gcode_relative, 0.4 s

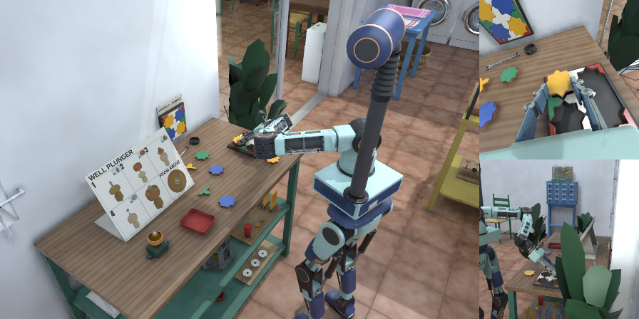R 645 84 62, 74 26 -63, 33 -95 -1, 54. Base. Camera -627 1073 1153, 64 -48 -61, -60 -80 0

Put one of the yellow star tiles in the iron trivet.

G91 G1 X-1.6 Y-0.3 Z-4.6 A0.3 B0.5 C-0.5 S44.7
